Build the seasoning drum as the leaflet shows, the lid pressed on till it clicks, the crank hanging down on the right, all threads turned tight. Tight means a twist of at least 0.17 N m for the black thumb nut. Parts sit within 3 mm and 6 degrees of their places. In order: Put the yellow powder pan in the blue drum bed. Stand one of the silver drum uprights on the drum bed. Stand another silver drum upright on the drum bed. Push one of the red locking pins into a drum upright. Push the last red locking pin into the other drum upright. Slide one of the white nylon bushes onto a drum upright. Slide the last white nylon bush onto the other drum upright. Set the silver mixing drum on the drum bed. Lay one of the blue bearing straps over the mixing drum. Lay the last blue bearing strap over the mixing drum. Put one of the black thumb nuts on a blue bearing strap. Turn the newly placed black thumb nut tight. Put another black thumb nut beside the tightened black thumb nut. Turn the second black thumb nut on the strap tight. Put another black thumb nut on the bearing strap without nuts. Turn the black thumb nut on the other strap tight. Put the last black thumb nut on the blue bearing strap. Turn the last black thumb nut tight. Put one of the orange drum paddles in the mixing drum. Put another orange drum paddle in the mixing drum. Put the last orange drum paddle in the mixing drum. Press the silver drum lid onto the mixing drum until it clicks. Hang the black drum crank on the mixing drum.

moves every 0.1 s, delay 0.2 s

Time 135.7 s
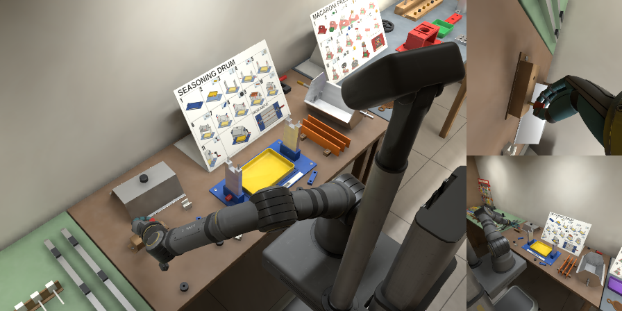C546 R439760439522562575404500528010t513527604i519550605m505550606e520685393

R537425491489504503500
R547425495487505504500
R554428501486506505500
R562434509485506505500
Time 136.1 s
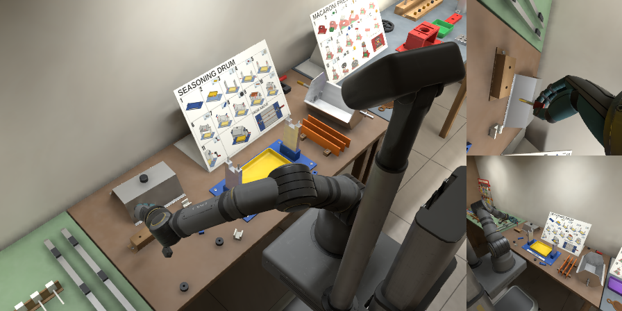C546 R446740436522568570405500530010t513527604i519550605m505550606e531670397

R567441516484507505500
R572450523483507505500
R575457529482507506500
R577465535481507507500e585504588
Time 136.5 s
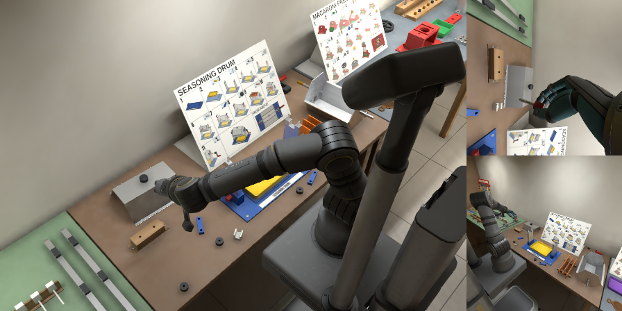C546 R463719437521579558406499535010t513527604i519550605m505550606e552653411

R578471540481507507500e587521584
R578479544481508508500e588537574
R578485547481508508500e589552559
R578491550481508509500e588563543
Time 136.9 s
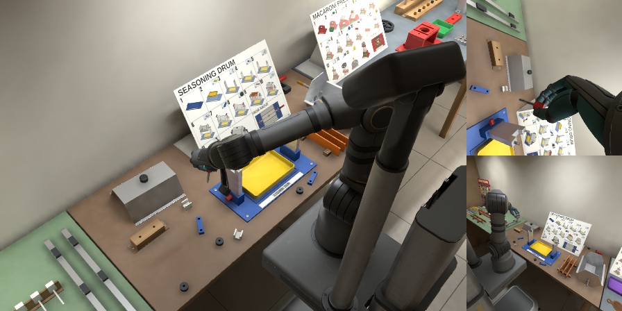C546 R486707445517590540409499542010t513527604i519550605m505550606e578652437

R578496551481508509500e585572527
R576502553482508510500e578578512
R574507555482508510500e571576492
R572513556482508511500e561563467
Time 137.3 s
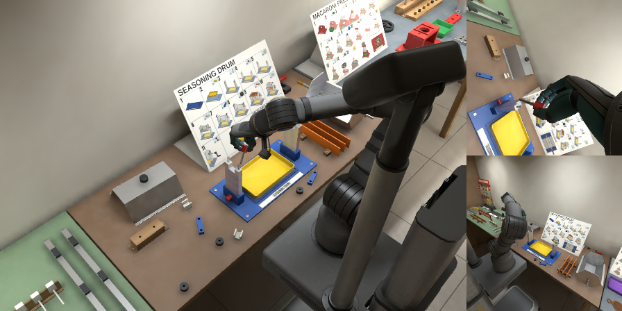C546 R509704459510597520413499549010t513527604i519550605m505550606e605669453

R570518558482507511500e549544448
R568523559482507511500e536525440
R565526560483507512500e522510445
R562532561484508512500e511500458
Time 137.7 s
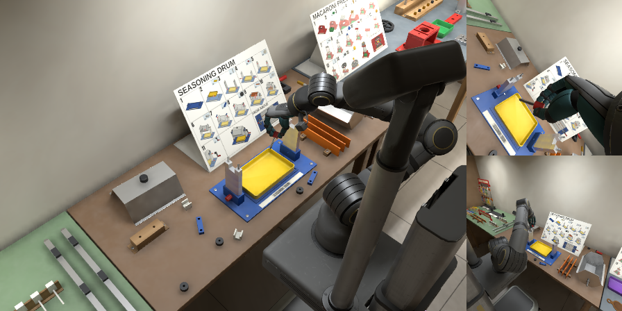C546 R531707475500600500417500555010t513527604i519550605m505550606e625690447

R558538561484508512500e502491474
R553544561485508512500e496486491
R548550561486508512500e494491510
R541557560487507511500e494499525
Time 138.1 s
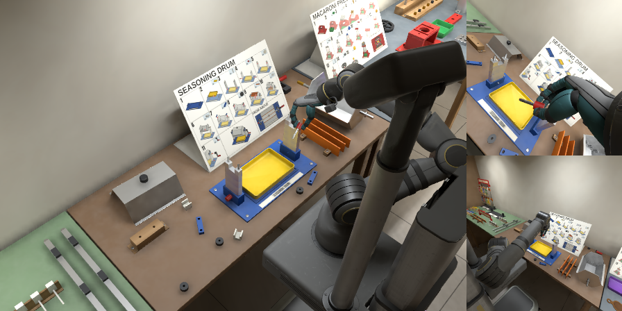C546 R550716493486597482421500561010t513527604i519550605m505550606e631692433

R532563558488507511500e493508538
R520570555488506510500e490514547
R510574550489506510500e487518550
R498574542490505508500e483518550
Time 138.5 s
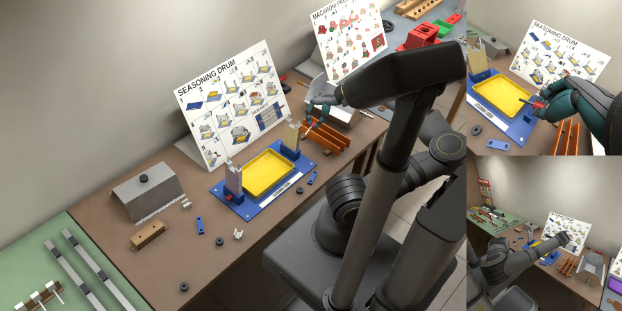C546 R563732511471590469425499567010t513527604i519550605m505550606e629691438

R490569534492505507500e480516547
R485559525494504505500e481516540
R484547519496503504500e484516531
R487532512e489513521
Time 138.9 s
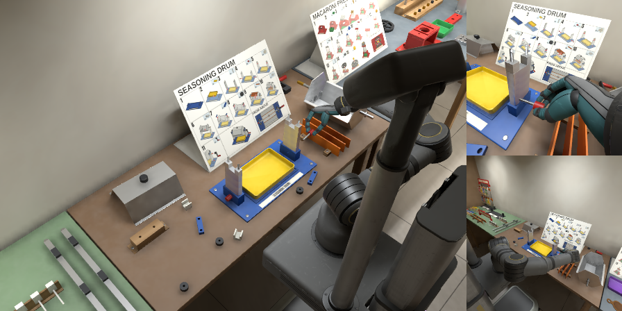C546 R565754524460582460429500571010t513527604i519550605m505550606e625697453

R491518507499501501500e492506513
R495508503e495500507
Re496496504
hold
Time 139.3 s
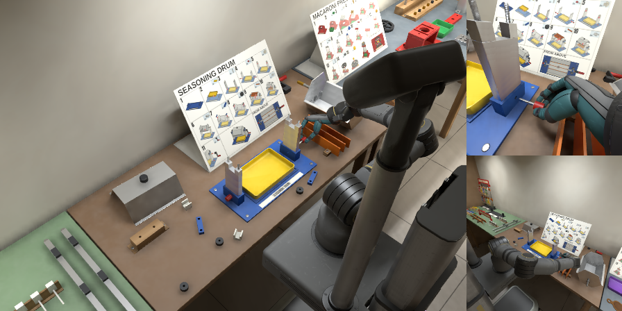C546 R561766529456579458431500572010t513527604i519550605m505550606e621701461

hold
R499500500
hold
hold
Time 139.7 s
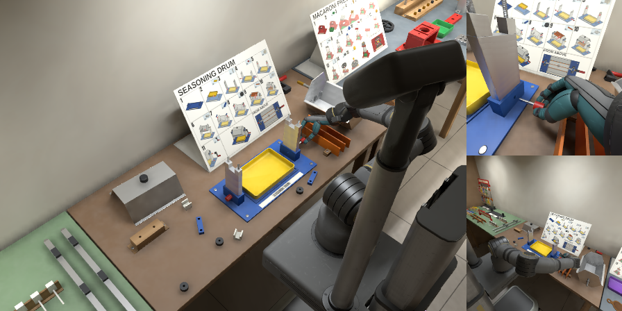C546 R561767529456579458431500573010t513527604i519550605m505550606e620700462

hold
hold
R498500500
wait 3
R499500500
hold
hold
R499500499499500501500
R498500497498501502500
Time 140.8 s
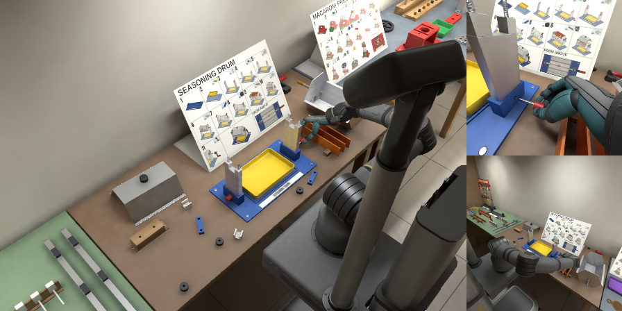C546 R560767529456579458431500573010t513527604i519550605m505550606e620700462

R497500495497501503500
R495500494497501503500
R495500494
R494500495
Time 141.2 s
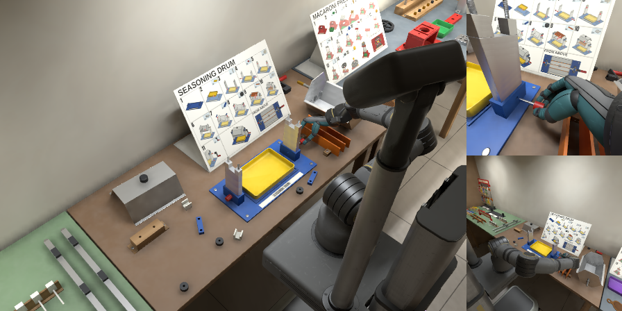C546 R560767528454578457432500573010t513527604i519550605m505550606e620700462

R494500495
R493500495
R494500494
R494500494
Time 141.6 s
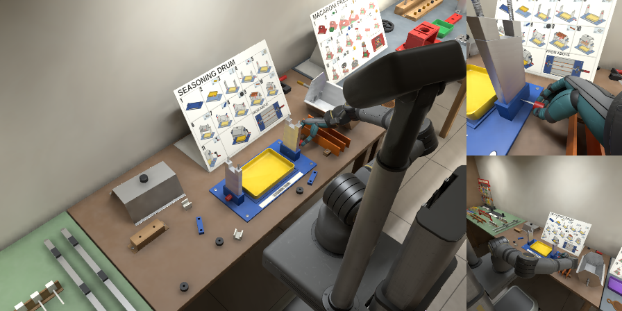C546 R558767526453576456432500573010t513527604i519550605m505550606e621701461

R494500494
R494500495
R494500495
R493500495
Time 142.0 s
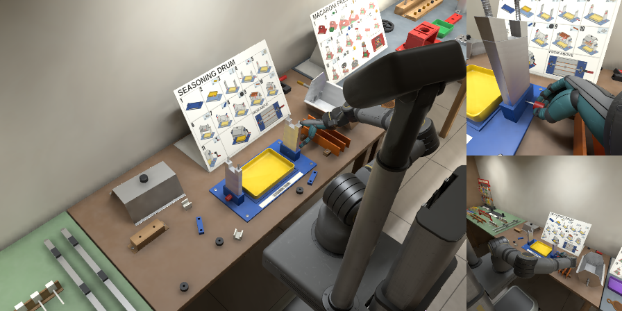C546 R556767524453576456432500573010t513527604i519550605m505550606e621700461

R493500495
R494500495
R495499496
hold
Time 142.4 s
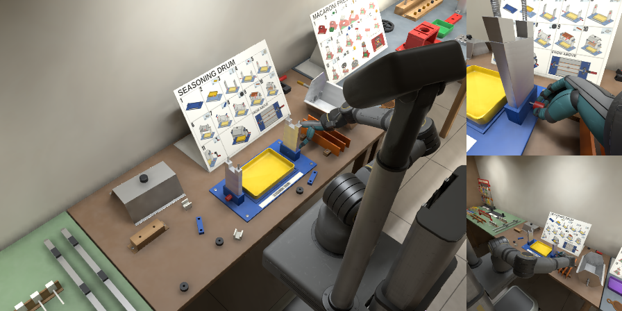C546 R554767523453576456432500573010t513527604i519550605m505550606e621699460

hold
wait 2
R500500500t501510497i499495498m500494498
Rt500504499i500498499m500498499
Rt500499500i500501500m500501500
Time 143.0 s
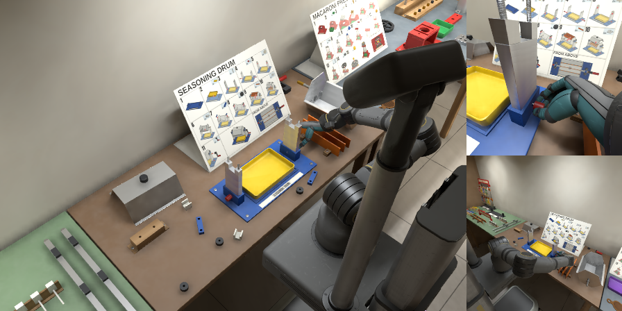C546 R554767522453576456432500573010t513527604i519550605m505550606e622699460

Rt500499500i500501500m500501500
Rt500498500i500502500m500502500
Rt500498500i500502500m500502500
R499500500t500495500i500505500m500507500
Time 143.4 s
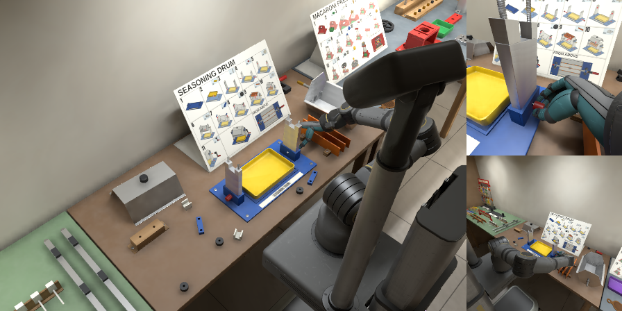C546 R554767522453576456432500573013t513526605i519551605m505551606e622699460

Rt500496500i500505500m500506499
hold
Rm500501500
R500500501
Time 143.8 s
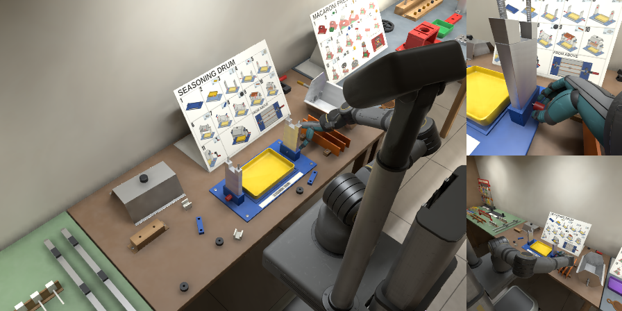C546 R554767522453576456432500573022t512522605i519556605m505557606e622699460

R503500504
R507500508
R511500510
R513500511
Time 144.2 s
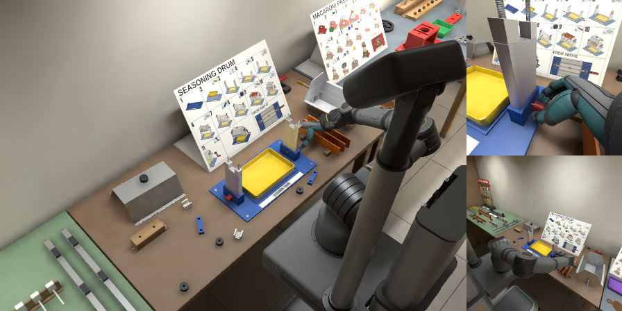C546 R554767522453576456432500573024t512521605i520557605m505558606e622699460

R513501506
R511502500
R508503496
R505502494
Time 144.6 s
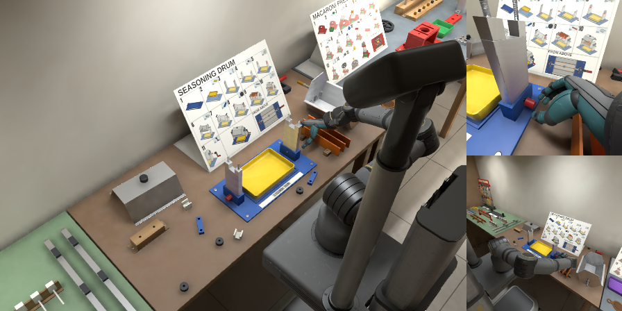C546 R558767525453576456432500573024t512521605i520557605m505558606e621700461

R501501494
R498500495
R496500495
R496500496
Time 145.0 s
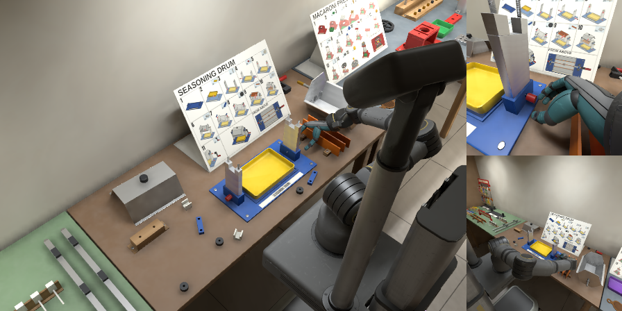C546 R560768523453576456432500573024t512521605i520557605m505558606e623700459

R497500497
hold
hold
R498500499i501500501
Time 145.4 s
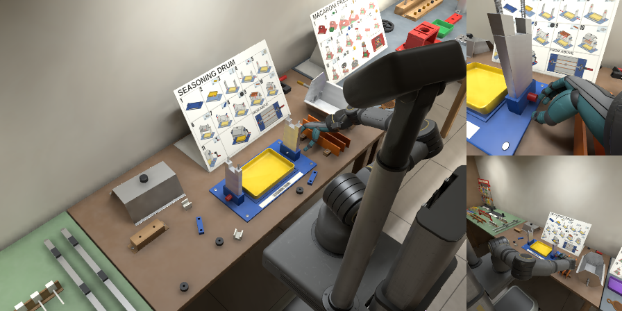C546 R559768522453576456432500573024t512521605i519557605m505558606e623700458

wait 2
Ri501501500
hold
R498499499
R500494501i501501500
R502489503
R505483506
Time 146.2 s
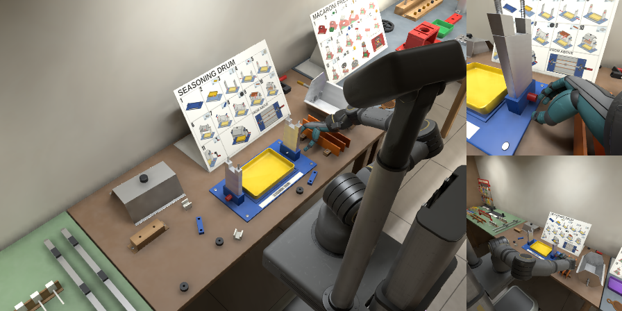C546 R559768522452576456432500574024t512521605i520557605m505558606e623700458

R507482508
R506485507
hold
hold
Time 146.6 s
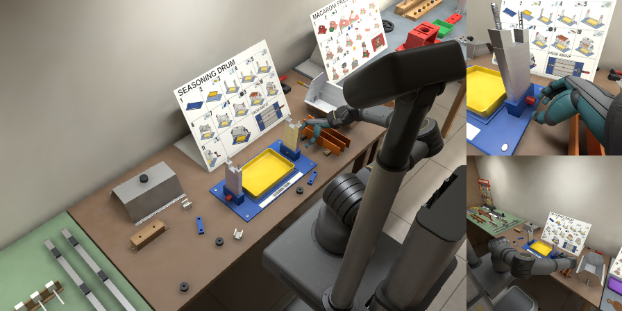C546 R560764524453576456432500573025t512521605i521558605m505558606e623698458

hold
hold
R503487499t500498500i499502500m500502500
R507473497499502499500t500494500i499506500m500506500
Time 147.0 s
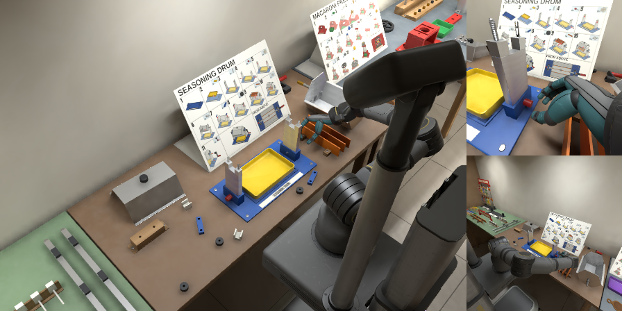C546 R561762525453576456432500573025t512521605i521558605m505558606e622698458

R507453496499503498500e497468484
R503437495498504498500i500503500e492458480
R496425494498505497500
R489418492497506496500
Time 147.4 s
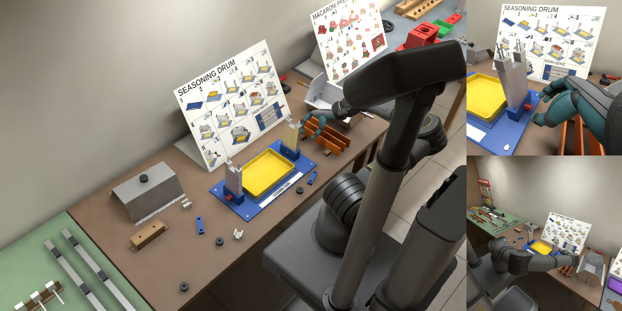C546 R563753524453577457433501575035t512516605i520563606m505563606e622693456

R481417488497507495500
R476417485497507494500
R470420481497508493500
R465423476496508492500
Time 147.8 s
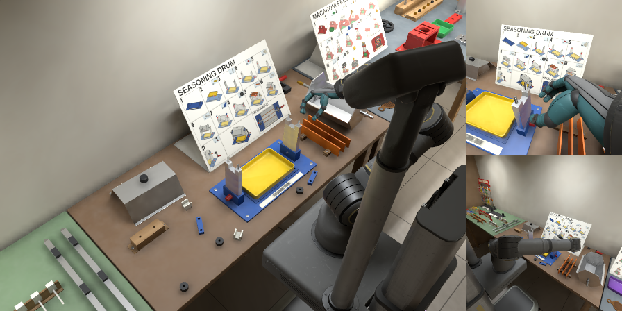C546 R560728521453578458439506579036t512515605i520563606m505564606e618678448

R458428470496509491500
R453433465496509490500
R448442459496510489500
R444452454496511488500e466478460
